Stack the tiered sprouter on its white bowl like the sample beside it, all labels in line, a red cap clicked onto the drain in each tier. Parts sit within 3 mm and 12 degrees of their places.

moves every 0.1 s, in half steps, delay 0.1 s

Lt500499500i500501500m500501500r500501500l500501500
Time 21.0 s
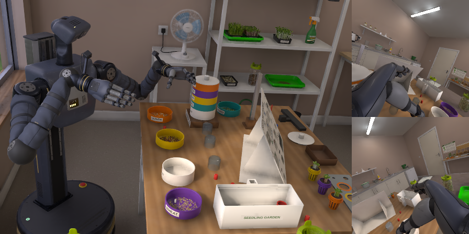C526 R467634563586542527541471414096t515488623i521606624m504606625r487607622l472604602e382678524 L518653653509531405409542505096t515512623i521394624m504394625r487393622l472396602e466708748

R497506502499496507500 L512480505506494503500t500491501i500509501m500509500r500509500l500507504
R493516504498492522500 L534450511518486511500t500488501i500513501m500512500r500512500l500508504
R486528508496488530500 L556440526524480514500t500485501i500513501m500512500r500512500
R482538513494486531500 L575454540521476513500t500487500i500512500m500512500r500512500l501507503
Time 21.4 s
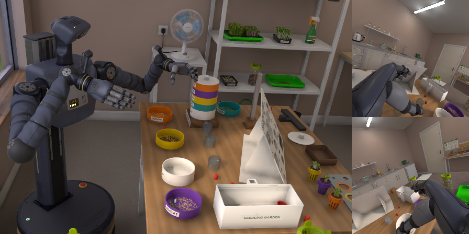C526 R466638564579554531549476416096t515488623i521606624m504606625r487607622l472604602e381675524 L525645656515542410407536502078t515499624i521408626m504406625r487405622l472404606e474692752

R479546516493486532500 L584472552519474513500t500488500i500511500m500512500r500512500l501509503
R479550519493484532500 L585482558519474513500t500487500i500510500m500512500r500512500l500516502
R476552518492484530500 L584488563519472513500t500488500i500511500m500512500r500512500l500514501
R475554516489484529500 L579496568517472514500t500499500i500503500m500504500r500506500l500507500
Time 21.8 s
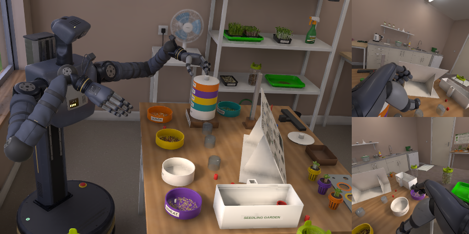C526 R460649568561571535563484424096t515488623i521606624m504606625r487607622l472604602e379675523 L544641668526556421405527488047t515483625i521422626m504421625r488421622l473420609e474670759

R476554518489484529500 L577502572515472515500t500492499i500506499m500503499r500506500l500505500
R479552519489484529500 L573508574514472513500t500499500i500504500m500504500e474400515
R480548518486482528500 L570514575514470513500t500497500i500504500r500503500e481418504
R482544517485482527500e498486497 L567522575513470515500t500497500i500502500m500501500
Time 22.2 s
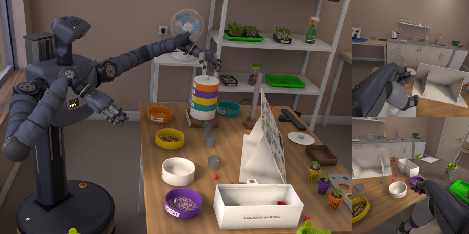C526 R454661572540585534574492433096t515488623i521606624m504606625r487607622l472604602e379674523 L560643685535567434406519471038t515480624i521428625m504426625r488427622l472425609e469650762

R487536514485482527500e497472495 L564528577511470515500t501482496i500509498m500503499
R490528510485482527500e500462496 L561532576511470515500t499500500i500501500m500501500
R494516506489486518500e499468498 L559540577511472515500t500505501i500497501
R498506501495494507500 L555546574509472516500i500495501
